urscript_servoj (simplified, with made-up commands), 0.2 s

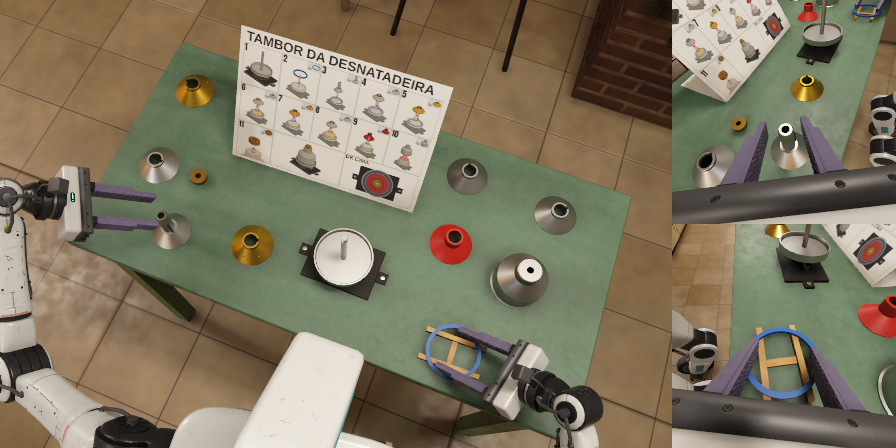R joints -21 47 23 129 -88 77 -48, 351 -232 30, 31 70 -64, 91 -41 0, 72. L joints 22 58 11 83 -79 100 -62, 472 403 119, 31 -70 -64, -91 -41 0, 48. Torso joints 328. Camera 118 -45 1210, 35 7 -93, 22 -98 0
right: servoj([-0.3749, 0.8125, 0.4072, 2.2555, -1.5320, 1.3400, -0.8366])
right: rq_move(112)
left: servoj([0.3900, 1.0054, 0.1951, 1.4434, -1.3738, 1.7426, -1.0902])
left: rq_move(160)
set_torso([0.328])

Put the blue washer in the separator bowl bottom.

right: servoj([-0.3702, 0.8195, 0.4141, 2.2613, -1.5242, 1.3445, -0.8247])
right: rq_move(108)
